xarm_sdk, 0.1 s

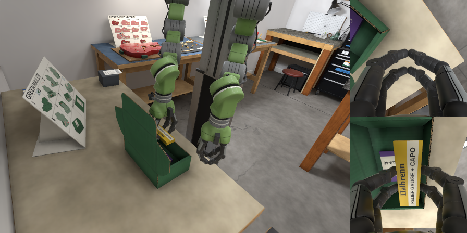R 427 158 123, -1 -1 -100, -100 3 1, 34, tips 18 -25 145, 18 25 145, -18 25 145, -18 -25 145. L 380 369 129, 0 0 -100, -65 76 0, 0, tips 19 5 146, 18 -8 146, -18 -8 146, -18 4 146. Base. Camera 821 626 611, -58 -59 -56, -75 65 9
right.set_servo_cartesian([427.3, 157.6, 123.2, 179.6, -0.4, -91.7])
right.set_gripper_position(229)
right.move_thumb(18.0, -24.6, 145.1)
right.move_index(18.4, 25.4, 145.4)
right.move_middle(-18.4, 25.2, 145.4)
right.move_ring(-18.4, -24.8, 145.4)
left.set_servo_cartesian([380.2, 369.4, 129.1, 179.9, 0.0, -139.3])
left.set_gripper_position(0)
left.move_thumb(18.6, 5.3, 146.0)
left.move_index(18.4, -7.7, 146.2)
left.move_middle(-18.4, -8.5, 145.8)
left.move_ring(-18.4, 4.5, 146.2)
base.move(0.0, 0.0, 0.0)

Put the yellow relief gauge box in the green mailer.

right.set_servo_cartesian([453.7, 176.8, 121.1, 179.8, 0.3, -91.7])
right.set_gripper_position(130)
right.move_thumb(18.1, 6.2, 130.3)
right.move_index(18.4, -19.2, 121.1)
right.move_middle(-18.4, -19.4, 120.4)
right.move_ring(-18.4, 19.0, 121.4)
left.set_servo_cartesian([380.4, 369.4, 128.9, 179.9, -0.1, -139.3])
left.move_thumb(18.6, 2.7, 144.7)
left.move_index(18.4, -4.0, 144.5)
left.move_middle(-18.4, -4.6, 144.1)
left.move_ring(-18.4, 1.6, 144.2)
base.move(0.1, -0.1, 0.0)
